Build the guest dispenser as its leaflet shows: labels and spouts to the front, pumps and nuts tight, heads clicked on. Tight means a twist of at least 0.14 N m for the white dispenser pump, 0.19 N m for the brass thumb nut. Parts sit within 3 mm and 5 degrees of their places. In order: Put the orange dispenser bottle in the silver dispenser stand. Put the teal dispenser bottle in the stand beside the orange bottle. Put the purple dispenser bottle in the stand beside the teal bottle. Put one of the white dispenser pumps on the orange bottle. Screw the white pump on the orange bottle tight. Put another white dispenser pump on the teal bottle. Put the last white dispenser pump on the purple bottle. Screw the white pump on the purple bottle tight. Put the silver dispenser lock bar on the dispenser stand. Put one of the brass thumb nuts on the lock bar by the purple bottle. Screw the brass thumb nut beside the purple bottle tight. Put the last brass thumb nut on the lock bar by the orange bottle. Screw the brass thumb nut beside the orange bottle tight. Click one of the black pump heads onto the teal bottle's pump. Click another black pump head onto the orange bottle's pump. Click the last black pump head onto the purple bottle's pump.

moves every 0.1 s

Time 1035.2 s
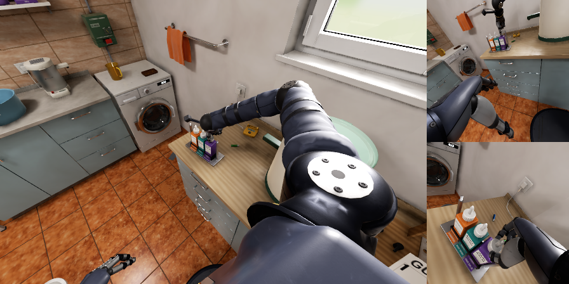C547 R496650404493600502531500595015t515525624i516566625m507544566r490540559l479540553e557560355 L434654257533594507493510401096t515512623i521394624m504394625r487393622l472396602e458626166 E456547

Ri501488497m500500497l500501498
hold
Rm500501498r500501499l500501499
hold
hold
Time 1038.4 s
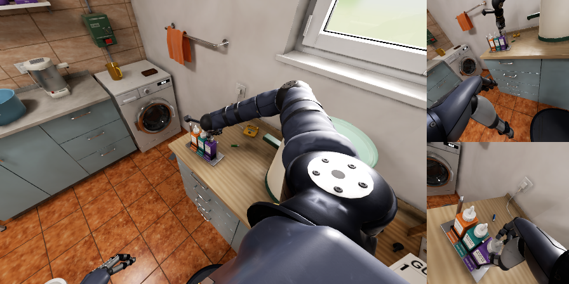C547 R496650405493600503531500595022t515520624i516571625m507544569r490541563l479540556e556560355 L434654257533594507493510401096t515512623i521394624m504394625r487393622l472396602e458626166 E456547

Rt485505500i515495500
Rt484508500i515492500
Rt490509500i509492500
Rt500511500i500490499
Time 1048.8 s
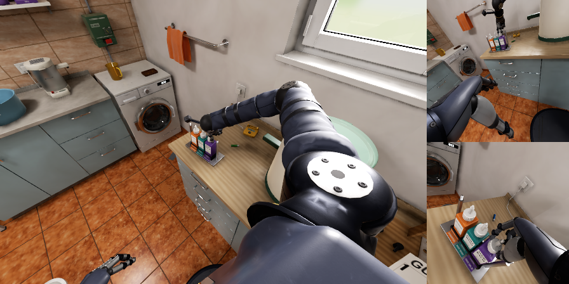C547 R496651405493600502531500595005t499532624i531560625m507544569r490541563l479540556e556561355 L434654257533594507493510401096t515512623i521394624m504394625r487393622l472396602e458626166 E456547

Rt512507499
Rt513508499i493490496
Rt513509498i492490496
Rt513510497i491490495
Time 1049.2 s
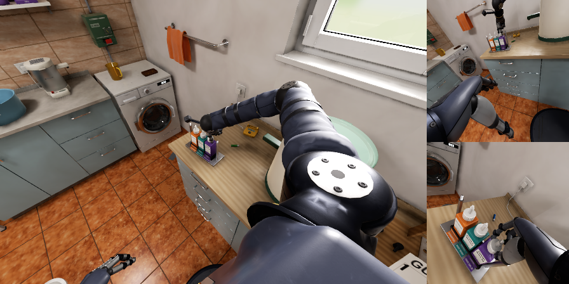C547 R496651405493600502531500595009t502529625i528561626m507544569r490541563l479540556e556561355 L434654257533594507493510401096t515512623i521394624m504394625r487393622l472396602e457626166 E456547

Rt514512496i492489495
Rt513514496i494489496
Rt511515496i495488496
Rt509516496
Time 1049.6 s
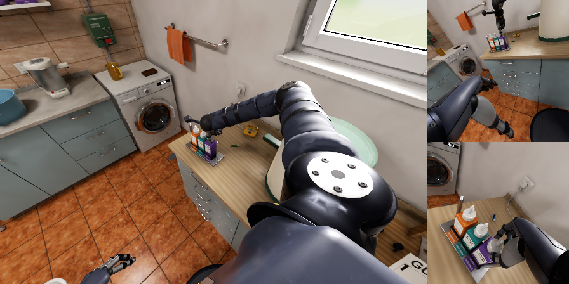C547 R496651405493600503531500595016t513524625i518565625m507544569r490541563l479540556e556561355 L434654257533594507493510401096t515512623i521394624m504394625r487393622l472396602e457626166 E456547

Rt502499499i497503500
Rt500496499i499506500
Rt498497499i501505500
Rt493498500i506502500
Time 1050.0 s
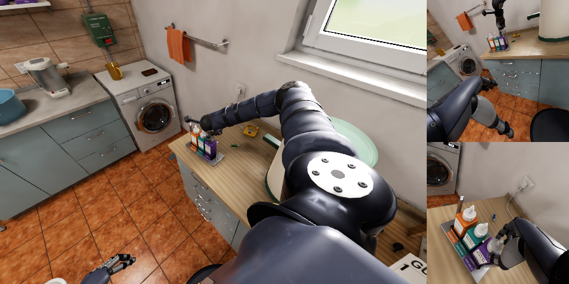C547 R496651405493600503531500595021t515521624i515570625m507544569r490541563l479540556e556561355 L434654257533594507493510401096t515512623i521394624m504394625r487393622l472396602e458626166 E456547

R500500500t487503500i513498500
Rt484507500i516493500
Rt487509500i512492500
Rt496510500i503491499
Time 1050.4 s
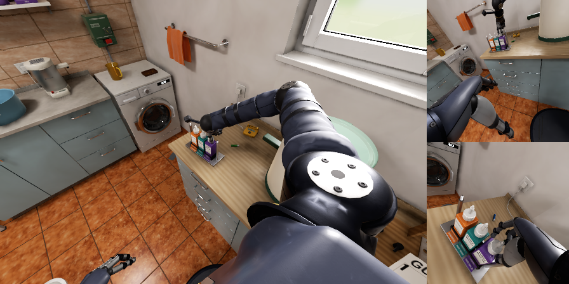C547 R496651405493600502531500595014t498526624i532565625m507544569r490541563l479540556e556561355 L434654257533594507493510401096t515512623i521394624m504394625r487393622l472396602e457626166 E456547

Rt505513500i495488498
Rt511514499i492486497
Rt512509500i493489497
Rt513508499i494490496
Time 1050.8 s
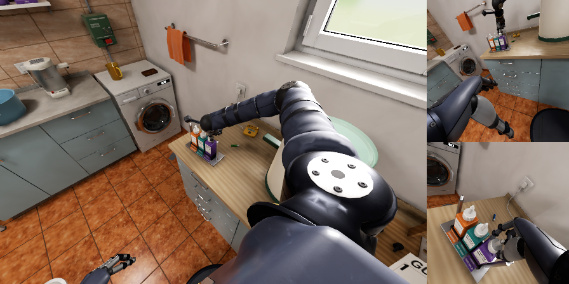C547 R496651405493600502531500595005t499532624i530560626m507544569r490541563l479540556e556561355 L434654257533594507493510401096t515512623i521394624m504394625r487393622l472396602e458626166 E456547

Ri493490496
Rt513509498i493490496
Rt513511497i492490495
Rt513512496i492490495
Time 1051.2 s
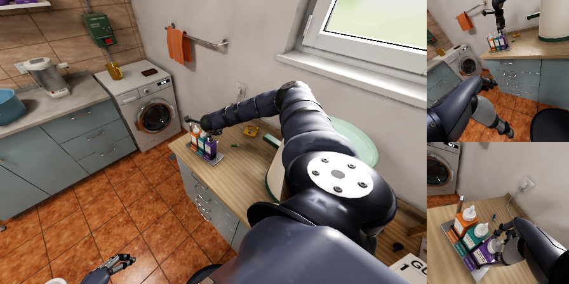C547 R496651405493600502531500595012t505527625i526563626m507544569r490541563l479540556e556561355 L434654257533594507493510401096t515512623i521394624m504394625r487393622l472396602e457626166 E456547

Rt513513496i493489495
Rt512514496i495488496
Ri497487496
Rt503501499i497502500
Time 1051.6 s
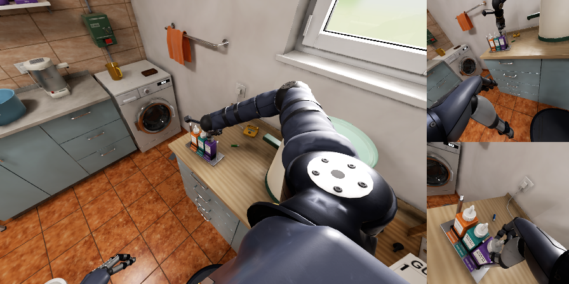C547 R496651405493600503531500595016t515524625i517565625m507544569r490541563l479540556e556561355 L434654257533594507493510401096t515512623i521394624m504394625r487393622l472396602e457626166 E456547

Rt500498499i498505500
Rt500497499i499506500
Rt496497500i503503500
R500500500t489500500i510499500
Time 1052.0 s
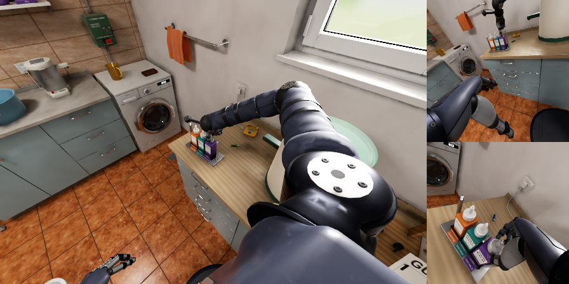C547 R496651405493600503531500595021t515521624i515570625m507544569r490541563l479540556e556561355 L434654257533594507493510401096t515512623i521394624m504394625r487393622l472396602e458626166 E456547

Rt484505500i515495500
Rt485509500i515492500
Rt493510500i508492500
Rt503512500i499489499
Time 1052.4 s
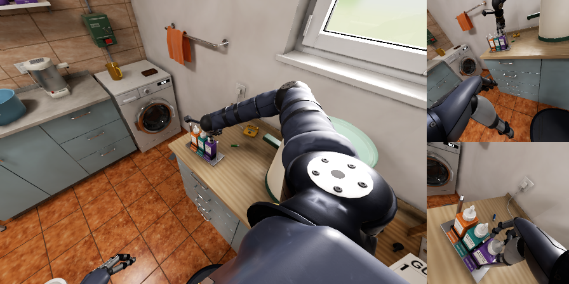C547 R496651405493600502531500595011t497528624i533563625m507544569r490541563l479540556e556561355 L434654257533594507493510401096t515512623i521394624m504394625r487393622l472396602e457626166 E456547

Rt509514499i492486497
Rt510513499i491487496
Rt512508500i493490497
Rt513508499i494490496
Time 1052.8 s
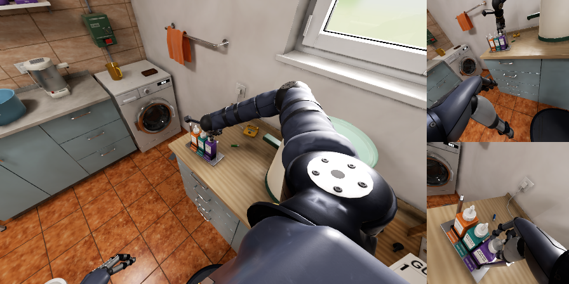C547 R496651405493600502531500595006t499532624i530560626m507544569r490541563l479540556e556561355 L434654257533594507493510401096t515512623i521394624m504394625r487393622l472396602e458626166 E456547

Rt513508499i493490496
Rt513509497i492490495
Rt513511497i492490495
Rt513512496i493489495
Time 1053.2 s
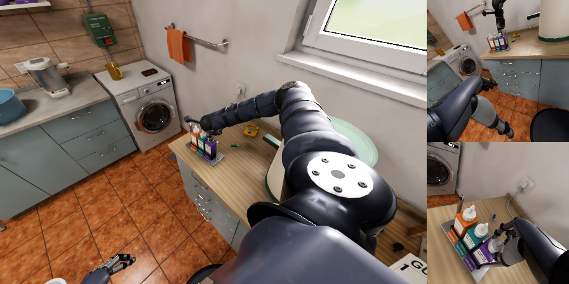C547 R496651405493600502531500595012t505527625i525564626m507544569r490541563l479540556e556561355 L434654257533594507493510401096t515512623i521394624m504394625r487393622l472396602e458626166 E456547

Rt512513496i494488496
Rt511515496i496487496
Ri498487496
Rt501499499i497503500
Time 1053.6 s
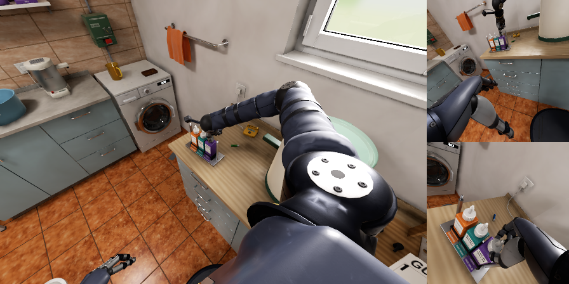C547 R496651405493600503531500595016t516524625i516566625m507544569r490541563l479540556e556561355 L434654257533594507493510401096t515512623i521394624m504394625r487393622l472396602e457626166 E456547

Rt500496499i499505500
Rt497496499i501505500
R500500499t492499500i508502500
Rt485503500i513497500
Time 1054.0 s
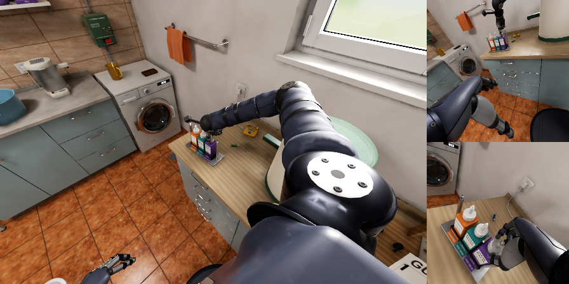C547 R496651405493600503531500595022t513520624i518571625m507544569r490541563l479540556e556561355 L434654257533594507493510401096t515512623i521394624m504394625r487393622l472396602e458626166 E456547

Rt484508500i516493500
Rt489509500i511491500
R500500500t498510500i502490499
Rt507513500i494487498
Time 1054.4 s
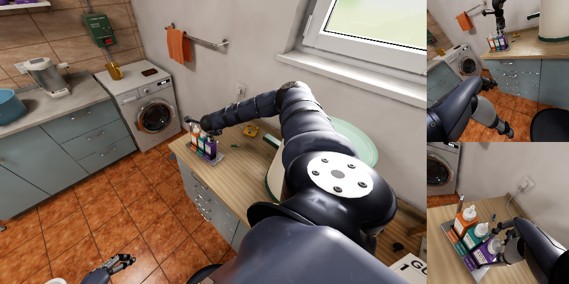C547 R496651405493600502531500595011t497528624i534563625m507544569r490541563l479540556e556561355 L434654257533594507493510401096t515512623i521394624m504394625r487393622l472396602e457626166 E456547

Rt511514499i492486496
Rt512509500i493490497
Rt512508499
Rt512508499i492491496
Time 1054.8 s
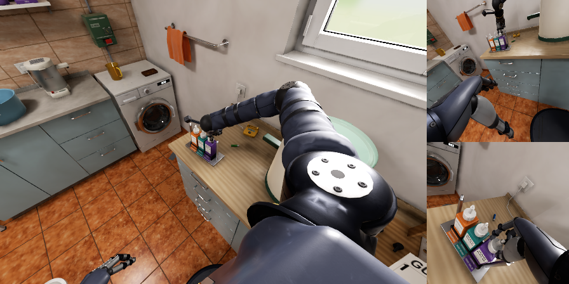C547 R496651405493600502531500595006t500531625i530560626m507544569r490541563l479540556e556561355 L434654257533594507493510401096t515512623i521394624m504394625r487393622l472396602e458626166 E456547

Rt513509498i492491496
Rt513510497i492490495
Rt514512496i493489495
Rt513513496i494488495
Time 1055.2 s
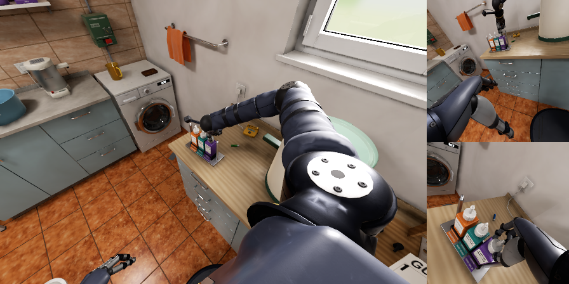C547 R496651405493600502531500595014t508526625i523564625m507544569r490541563l479540556e556561355 L434654257533594507493510401096t515512623i521394624m504394625r487393622l472396602e458626166 E456547

Rt511515496i494488496
Rt509516496
Rt503500499i497502500
Rt500497499i499505500
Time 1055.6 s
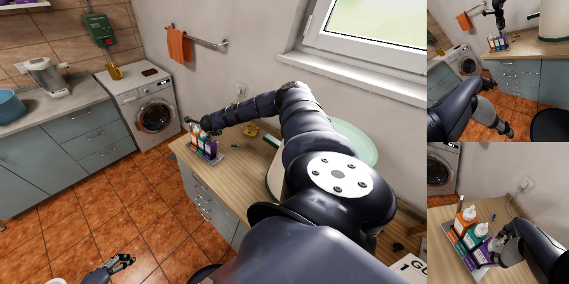C547 R496652405493600503531500595016t516524625i515566625m507544569r490541563l479540556e556561355 L434654257533594507493510401096t515512623i521394624m504394625r487393622l472396602e457626166 E456547

Rt499496499i500505500
Rt494498500i505503500
R500500500t488502500i512499500
Rt484507500i516494500
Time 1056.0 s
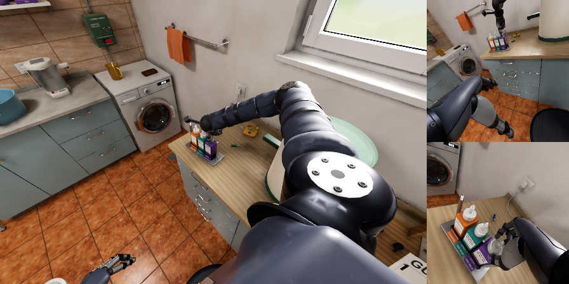C547 R496651405493600503531500595022t512520624i518571625m507544569r490541563l479540556e556561355 L434654257533594507493510401096t515512623i521394624m504394625r487393622l472396602e458626166 E456547

Rt485509500i513492500
Rt494509500i505491499
Rt504512499i497489498
Rt511514499i493486497
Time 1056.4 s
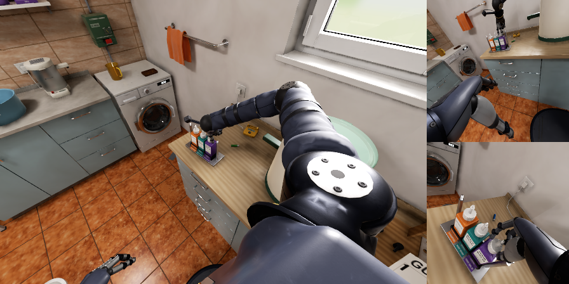C547 R496651405493600502531500595006t498531624i532560625m507544569r490541563l479540556e556561355 L434654257533594507493510401096t515512623i521394624m504394625r487393622l472396602e457626166 E456547

Rt513509500i493489497
hold
Rt512508499i493490496
Rt512509498i492490496
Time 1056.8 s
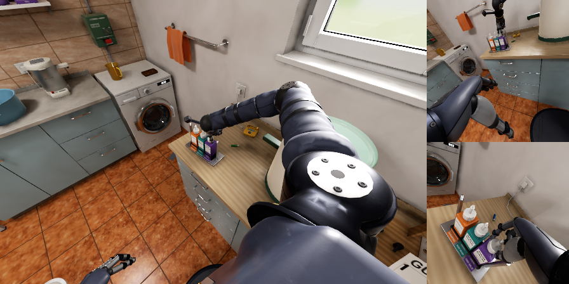C547 R496651405493600502531500595008t501530625i530561626m507544569r490541563l479540556e556561355 L434654257533594507493510401096t515512623i521394624m504394625r487393622l472396602e457626166 E456547

Rt513510497i491490495
Rt514511497i492490496
Rt514513497i493489496
Rt513515496i495488496
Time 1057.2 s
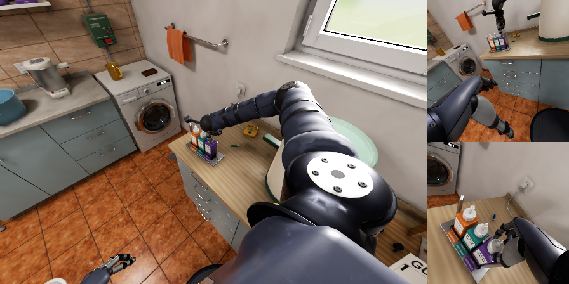C547 R496652405493600503531500595015t509524625i521564626m507544569r490541563l479540556e556561355 L434654257533594507493510401096t515512623i521394624m504394625r487393622l472396602e458626166 E456547

Ri496487496
Rt503501499i496501500
Rt501499499i498504500
Rt500497499i499505500
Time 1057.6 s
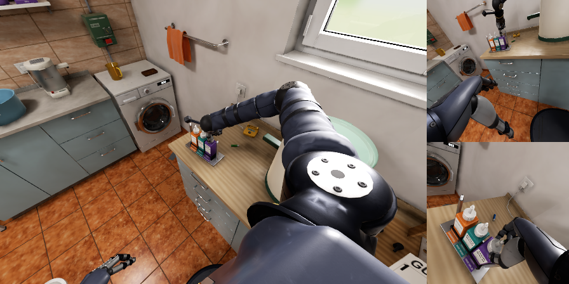C547 R496652405493600503531500595018t515522625i515567626m507544569r490541563l479540556e556561355 L434654257533594507493510401096t515512623i521394624m504394625r487393622l472396602e457626166 E456547

Rt498498500i503504500
R500500500t491500500i509501500
Rt485504500i515496500
Rt484508500i515492500
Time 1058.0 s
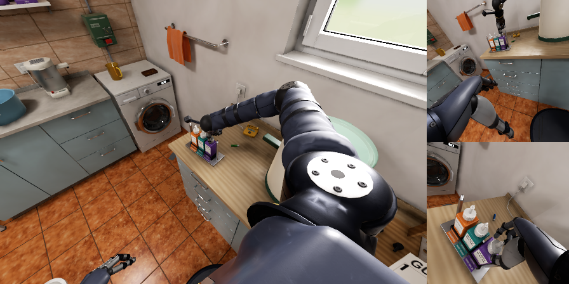C547 R496652405493600503531500595021t506521624i525570626m507544569r490541563l479540556e556561355 L434654257533594507493510401096t515512623i521394624m504394625r487393622l472396602e458626166 E456547

Rt490509500i508491500
Rt500511500i500490499
Rt508514499i493487497
Rt511514498i492487495
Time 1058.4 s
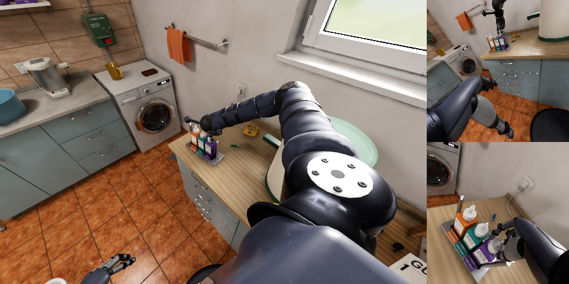C547 R496652405493600502531500595005t498532625i531560625m507544569r490541563l479540556e556561355 L434654257533594507493510401096t515512623i521394624m504394625r487393622l472396602e458626166 E456547

Rt512508499i493490496
Rt513507499
Rt513508499i493490496
Rt513510498i493490496
